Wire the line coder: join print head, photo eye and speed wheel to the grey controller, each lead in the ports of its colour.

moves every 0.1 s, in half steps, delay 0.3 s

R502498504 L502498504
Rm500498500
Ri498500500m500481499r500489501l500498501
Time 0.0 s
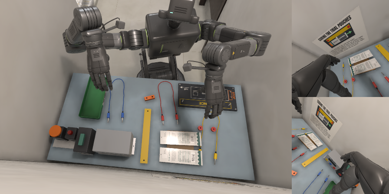C566 R458646344500600500516500401096t515488623i521606624m504606625r487607622l472604602e412655397 L558663319500600500484500599096t515512623i521394624m504394625r487393622l472396602e617644382

R502496501i496500500m500456485r500458494l502476507 L502498501
Ri495500500m502445462r502437467l506446496
Rm502459456r503449447l507439468
Ri498500500m502483469r502477457l505462455
Rm501496487l501489465
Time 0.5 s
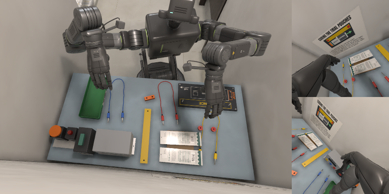C566 R458646344500600500516500401086t515488623i518605624m504572617r487577620l473589608e412655397 L558663319500600500484500599096t515512623i521394624m504394625r487393622l472396602e617644382

Rm500499494l500500486
Rm500500496r500500498l501500497
R502494504m500500497r500500498l501500498 L502492504
R501484506r500500498e501496491 L501482506e496502495
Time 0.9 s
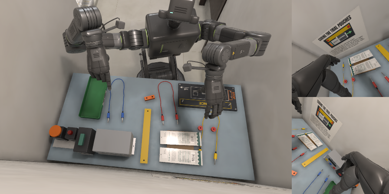C566 R458646344500600500516500401072t515488623i516605624m506544578r490539571l478538564e412655397 L558663319500600500484500599096t515512623i521394624m504394625r487393622l472396602e617644382

R501472508497500500500r500500498l500500498e503486490 L500470507497500500500e493498493
R501462508r500500498e502474494 L500460507e492486497
R501454508l500500499e502464497 L503456507e487476501
R502446504r500501499l500501499e506456499 L502446504e485470504
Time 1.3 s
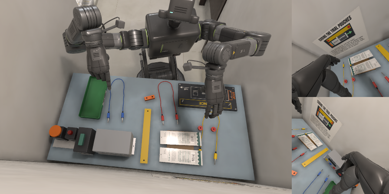C566 R458643344500600500516500401072t515488623i515605624m506544575r490539569l479538562e412654395 L558661319500600500484500599096t515512623i521394624m504394625r487393622l472396602e616644381

R502444501r500501499e508456496 L503446502e480470503
R503452502500500500500e507460497 L502452501e483470503
R502458501e503462502 L502458501e487468505
R502462501e502464504 L503462502e491470506
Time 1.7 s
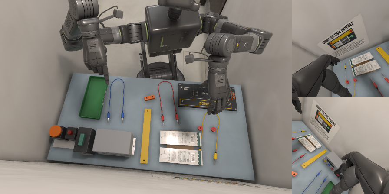C566 R458633345500600499516499401072t515488623i515605624m506544575r490540567l479539560e413645395 L558650320500600499484501599096t515512623i521394624m504394625r487393622l472396602e614637382

R503460502e502464504 L502462504e491470506
R503462502e502464504 L500462503e489470505
R503460502e503464502 L502460501e487470505
R502462501e503466502 L502464501e489472505
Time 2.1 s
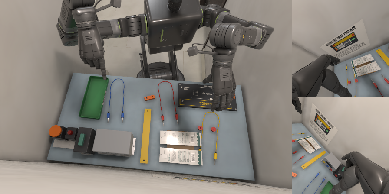C566 R458624345500600499516499401072t515488623i515605624m506544575r490540566l479539560e414636395 L558641320500600499484501599096t515512623i521394624m504394625r487393622l472396602e611631384

R502466501e500468503 L503468502e492474504
R503462502e500464503 L503464502e492470504
R503458502e502460504 L502458501e489466505
R503460502e502462504 L502460501e488466504
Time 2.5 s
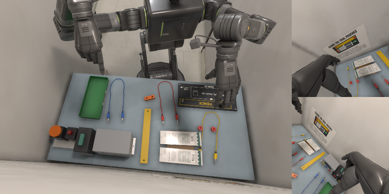C566 R458617345500600499516499401072t515488623i515605624m506544575r490540566l479539560e415629396 L557634320500600499484501599096t515512623i521394624m504394625r487393622l472396602e609624385

R502462501e503464500 L502462501e488470504
R502460501e503464500 L502460501e489468502
R502458501e503460500 L503458500e489466502
R502454501502500501500e503458500 L504458501500500500500e489466502
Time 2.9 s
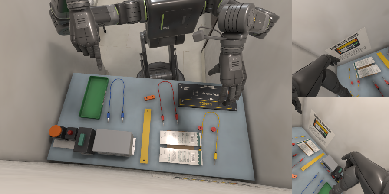C566 R458608345500600499516499401072t515488623i515605624m506544575r490540566l479539560e415620396 L557626320500600499484501599096t515512623i521394624m504394625r487393622l472396602e607617386

R502454501e506458499 L503456502e487466501
R504460501e503464500 L502460501e487470501
R504464501e501468498 L502466501e487476498
R502466501e500472497 L503468502e491480496
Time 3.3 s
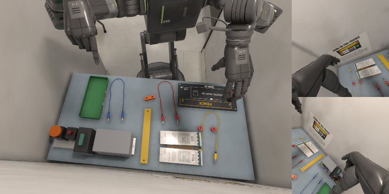C566 R458599344500600500516500401072t515488623i515605624m506544575r490540566l479539560e416611396 L558617319500600500484501599096t515512623i521394624m504394625r487393622l472396602e605610386

R502476501e498478499 L503476502e493486495
R503486502e498490499 L500486503500500500500e492496494
Re501500496 L500498503e491504496
hold
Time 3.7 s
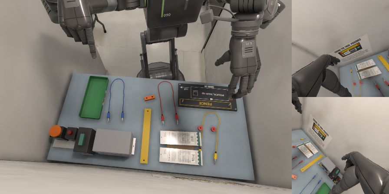C566 R458592344500600500516500401072t515488623i515605624m506544575r490540566l479539560e417605396 L558610319500600500484500599096t515512623i521394624m504394625r487393622l472396602e604606386

hold
hold
hold
hold
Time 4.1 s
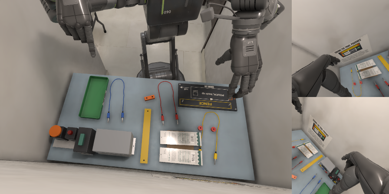C566 R458592343500600500516500401072t515488623i515605624m506544575r490540566l479539560e417605395 L557610319500600500484500599096t515512623i521394624m504394625r487393622l472396602e603606385

R506500502501500498500
R511504498501502496500
R519508494501502491500
R526512491504502488500
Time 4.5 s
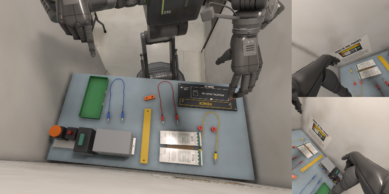C566 R459592344500600500516500401072t515488623i515605624m506544575r490540566l479539560e417605395 L558609319500600500484500599096t515512623i521394624m504394625r487393622l472396602e603606385

R531516490505504486500
R538520488506504482500
R546526486509506477500
R554530487511508474500
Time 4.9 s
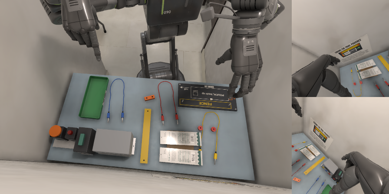C566 R464595341509600503514501401072t515488623i515605624m506544575r490540566l479539560e417607394 L558609319500600500484500599096t515512623i521394624m504394625r487393622l472396602e603606385

R558534487513508472500e500520493
R563538488518510468500e500522493
R569542490521512463500e501524491
R575544492526514460500
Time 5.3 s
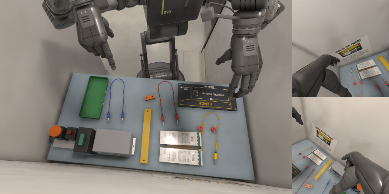C566 R475602338527596509510507401072t515488623i515605624m506544575r490540566l479539560e418611391 L558609319500600500484500599096t515512623i521394624m504394625r487393622l472396602e603606385

R575544495530516458500
R577546498537518455500
R579546502542522454500
R580546505551524453500
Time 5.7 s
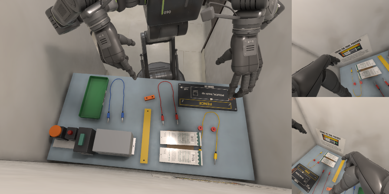C566 R491611336555581522504524403072t515488623i515606624m506544575r490540566l479539560e418617389 L558609319500600500484500599096t515512623i521394624m504394625r487393622l472396602e603606385

R576544507556526452500
R573544508564528452500
R567544509571532452500
R565544509579534451500
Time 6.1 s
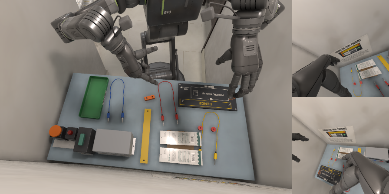C566 R509620336583545533502557418072t515488623i515606624m506544575r490540566l479539560e419626387 L558609319500600500484500599096t515512623i521394624m504394625r487393622l472396602e603606385

R557544506585534453500
R549548503593534456500
R543554501602536457500
R536558498605536459500
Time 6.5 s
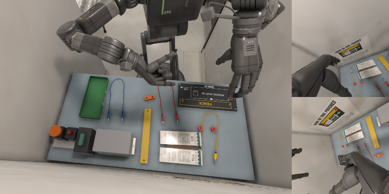C566 R524628337597494522515590460072t515488623i515606624m506544575r490540566l479539560e420637387 L558609319500600500484500599096t515512623i521394624m504394625r487393622l472396602e603606385

R530564496612536460500e500558517
R522572496618534461500e503562520
R516580499620534463500e500556524
R512582496621536461500e504556525
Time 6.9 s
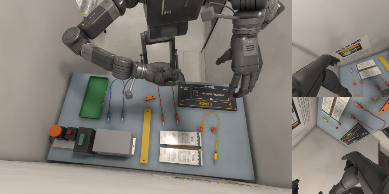C566 R531640334590463476543586527072t515488623i515606624m506544575r490540566l479539560e420649390 L558609319500600500484500599096t515512623i521394624m504394625r487393622l472396602e603606385

R514574490617538456500e510560524
R518552478604542451500e520560517
R518526468585544450500e530558509
R513506460572546448500
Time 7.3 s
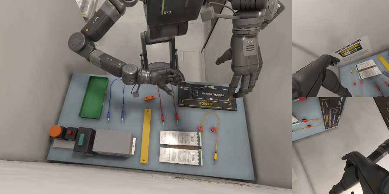C566 R533658330566483427575522563072t515488623i515606624m506544575r490540566l479539560e421661395 L557609319500600500484500599096t515512623i521394624m504394625r487393622l472396602e603606385

R507498459563546446500e544556504
R498498462558544446500e545554505
R487502466555544443500e546554508
R481510472555544443500e546552511
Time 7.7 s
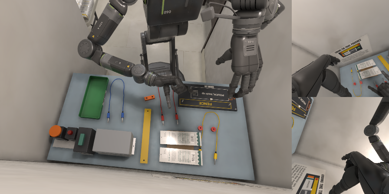C566 R535663321537512408587460530072t515488623i515606624m506544575r490540566l479539560e428673396 L558609319500600500484500599096t515512623i521394624m504394625r487393622l472396602e603606385

R476518478553544442500e548550515 L502496504
R472526485551544443500e549548518
R469532492549544444500e548546519
R467538501548544446500e547542521
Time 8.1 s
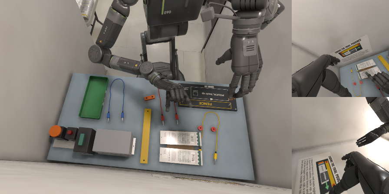C566 R530668315518540410562425480072t515488623i515606624m506544575r490540566l479539560e438684399 L558609319500600500484500599096t515512623i521394624m504394625r487393622l472396602e603606385

R467542508544544448500e545538522
R465546514543546450500e544534524
R466548520541546453500e543532523
R469548527537544458500e540528523
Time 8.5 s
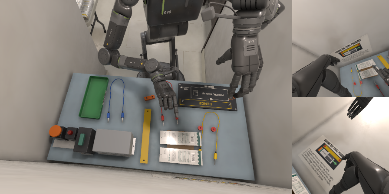C566 R522678315513564424516423438072t515488623i515606624m506544575r490540566l479539560e447693403 L558609319500600500484500599096t515512623i521394624m504394625r487393622l472396602e603606385

R472548532535542461500e540528523
R474546536533540464500e537524524
R476544537530540468500e534520522
R479542539528538471500e532516520
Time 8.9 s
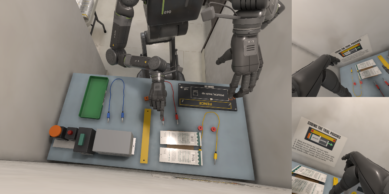C566 R516690321516579441470447421072t515488623i515606624m506544575r490540566l479539560e456699409 L558609319500600500484500599096t515512623i521394624m504394625r487393622l472396602e603606385

R481540540526536474500e529516521
R485534538522532479500e526512519
R488528538522528483500e524510515
R490524535518524486500e521508512
